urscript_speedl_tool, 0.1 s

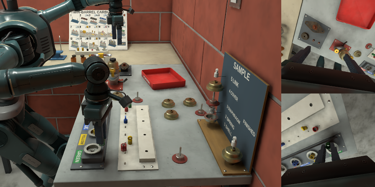R -114 434 654, 1 100 1, -16 2 -99, 17. L -119 299 1333, 0 100 0, 30 0 -96, 110. Base. Camera 504, 0 41 91, 100 0 0

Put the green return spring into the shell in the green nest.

speedl(in_tool([-0.003, 0.011, -0.003, 0.00, 0.00, 0.00]), a=5) # right
rq_move(234) # right
speedl(in_tool([0.000, 0.000, 0.000, 0.00, 0.00, 0.00]), a=5) # left
rq_move(0) # left
set_base([0.000, 0.000, 0.00])
